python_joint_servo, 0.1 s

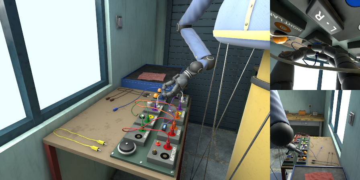R joints 2 66 -98 130 73 -32 -69, 326 -336 61, 76 3 -65, -15 98 -13, 0, tips 0 -8 159, 15 -1 158, -15 19 161. Torso joints 928. Base. Camera 600 581 453, -10 -93 -36, -99 10 1
arm.servo_j([0.037, 1.154, -1.702, 2.270, 1.280, -0.555, -1.202])
arm.gripper.move(0.000)
arm.move_thumb(0.000, -0.008, 0.159)
arm.move_index(0.015, -0.001, 0.158)
arm.move_middle(-0.015, 0.019, 0.161)
torso.move(0.928)
base.move(0.000, 0.000, 0.000)

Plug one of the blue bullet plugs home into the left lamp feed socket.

arm.move_thumb(0.000, 0.013, 0.143)
arm.move_index(0.015, -0.013, 0.148)
arm.move_middle(-0.015, -0.002, 0.149)
